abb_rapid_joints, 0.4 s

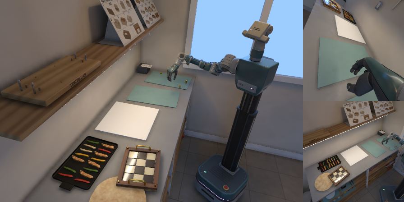R joints -49 35 82 85 86 -81 -55, 97 -660 122, 1 0 -100, 100 -9 1, 33, tips 15 23 125, 24 70 125, 7 71 125, -10 40 66, -22 39 59. Torso joints 797. Base. Camera 1438 541 1009, -57 -63 -53, -75 66 3
MoveAbsJ [-49.2,34.8,82.2,85.1,85.9,-81.1,-55.3], vmax, fine, tool0;
g_MoveTo 32.7;
Set_thumb [15.1,22.8,124.8];
Set_index [23.8,70.2,125.1];
Set_middle [6.5,70.7,125.1];
Set_ring [-9.8,40.3,65.8];
Set_little [-21.5,39.3,59.0];
Set_torso [796.6];
Set_base [0.0,0.0,0.0];

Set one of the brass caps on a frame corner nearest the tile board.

MoveAbsJ [-49.2,34.9,82.0,85.1,85.8,-81.0,-55.1], vmax, fine, tool0;
g_MoveTo 33.0;
Set_thumb [15.0,22.2,124.8];
Set_index [23.8,70.1,125.1];
Set_middle [6.6,71.0,125.0];
Set_little [-21.5,39.3,58.8];
Set_base [-27.3,-5.8,-4.0];
